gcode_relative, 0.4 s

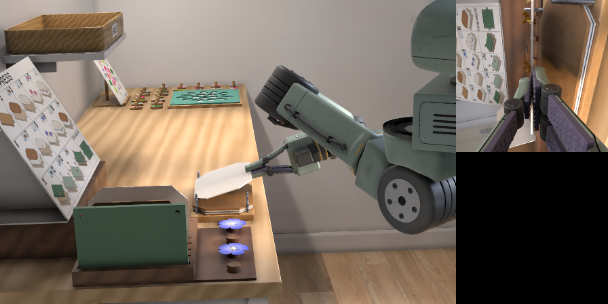R 700 -384 82, 83 47 -29, -25 -13 -96, 1. Base. Camera -13 1129 587, 44 -86 -27, -89 -45 -3

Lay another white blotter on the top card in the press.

G91 G1 X0.3 Y0.3 Z-22.7 A2.3 B-4.4 C0.1 S0.0
